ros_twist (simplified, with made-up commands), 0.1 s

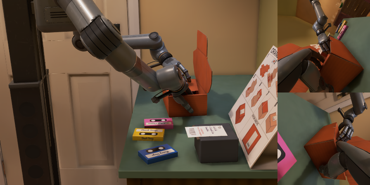R 495 -112 31, 55 8 -83, -3 100 7, 4, tips 17 37 123, 24 56 124, 6 57 124, -14 59 120. L 495 81 67, 49 -37 -79, 0 91 -42, 64, tips 16 -3 123, 27 -89 125, 6 -78 125, -15 -78 121. Base. Camera 243 -1475 544, 4 95 -31, 100 -6 -4

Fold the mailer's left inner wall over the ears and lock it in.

right_twist: {linear: {x: 0.000, y: 0.000, z: 0.000}, angular: {x: 0.00, y: 0.00, z: 0.00}}
right_gripper: {position: 0.000}
right_thumb: {thumb_x: 0.000, thumb_y: 0.000, thumb_z: 0.000}
right_index: {index_x: 0.000, index_y: 0.000, index_z: 0.000}
right_middle: {middle_x: 0.000, middle_y: 0.000, middle_z: 0.000}
right_ring: {ring_x: 0.000, ring_y: 0.000, ring_z: 0.000}
left_twist: {linear: {x: 0.001, y: 0.012, z: -0.046}, angular: {x: 0.39, y: -0.01, z: -0.07}}
left_gripper: {position: 0.053}
left_thumb: {thumb_x: 0.010, thumb_y: -0.053, thumb_z: 0.010}
left_index: {index_x: -0.007, index_y: 0.027, index_z: 0.012}
left_middle: {middle_x: 0.000, middle_y: -0.036, middle_z: 0.001}
left_ring: {ring_x: 0.003, ring_y: -0.018, ring_z: 0.000}
cmd_vel: {linear: {x: 0.000, y: 0.000}, angular: {z: 0.00}}
